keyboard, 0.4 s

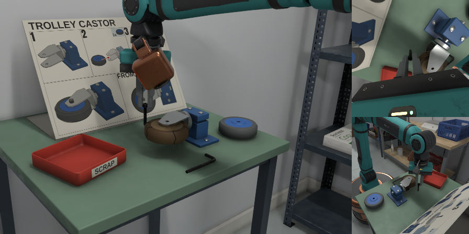R -62 269 845, 0 100 0, 100 0 -7, 12. Camera 1216, 1 34 94, 100 -4 0

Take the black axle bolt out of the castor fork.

> f22 w1 e1 x12
